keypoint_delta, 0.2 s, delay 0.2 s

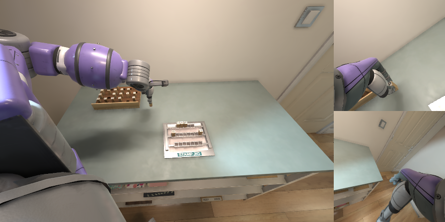R 434 208 -23, 0 100 0, 72 0 69, 96, tips 15 -12 123, 21 106 124, 4 106 125, -13 107 122. L -78 411 452, 0 100 0, 6 0 -100, 3, tips 16 -34 124, 16 -59 125, 6 -46 63, -10 -43 56. Base. Head 46 47. Camera 525, 0 74 68, 100 0 0

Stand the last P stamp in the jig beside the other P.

R500500500500500500500500500 L600502456499499504500499495t501492498i501508498m500501501r500501501 B500500500 E500500
